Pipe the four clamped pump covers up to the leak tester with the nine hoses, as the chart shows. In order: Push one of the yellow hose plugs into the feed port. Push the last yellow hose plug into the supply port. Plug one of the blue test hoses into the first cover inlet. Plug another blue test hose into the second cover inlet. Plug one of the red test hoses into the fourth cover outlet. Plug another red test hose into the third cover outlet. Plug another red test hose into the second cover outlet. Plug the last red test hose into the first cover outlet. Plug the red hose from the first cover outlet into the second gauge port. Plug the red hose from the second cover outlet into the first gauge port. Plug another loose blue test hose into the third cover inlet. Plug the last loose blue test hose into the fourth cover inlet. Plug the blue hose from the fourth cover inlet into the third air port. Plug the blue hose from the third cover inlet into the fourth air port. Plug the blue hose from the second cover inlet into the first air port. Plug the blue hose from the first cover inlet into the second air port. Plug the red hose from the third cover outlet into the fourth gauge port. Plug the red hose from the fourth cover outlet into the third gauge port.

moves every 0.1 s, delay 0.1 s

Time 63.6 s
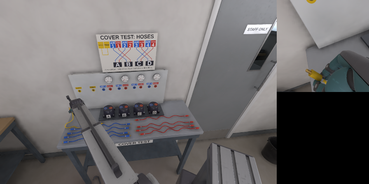C535 R361681431422562493532550581008t524543619i521559622m504574623r487575619l472576607e409636391 E436535

R499508498503495490500
R500507499503496490500
R501507499504497490500
R501507499504497491500
R502508500503496491500
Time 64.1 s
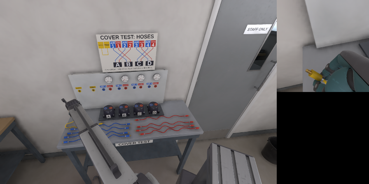C535 R362686429437577492533536587008t524543619i521559622m504574623r487575619l472576607e404637389 E436535

R502508500503496490500
R501508500503497490500
R501508500503497490500
R501508500503497491500
R502508500503497491500
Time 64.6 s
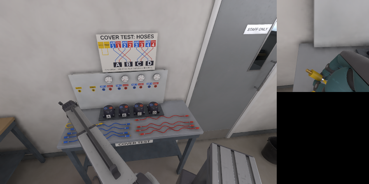C535 R363690430451587493533525591008t524543619i521559622m504574623r487575619l472576607e399638388 E436535

R502508500503497490500
R501507500504497490500
R501507499504496490500
R501508499503497490500
R501508500503497491500
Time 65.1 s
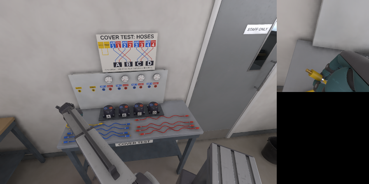C535 R365695429468595497531514594008t524543619i521559622m504574623r487575619l472576607e394641386 E436535

R501508500503497491500
R502509500503497490500
R503511500503497490500
R503513500503497491500
R504513500502498494500
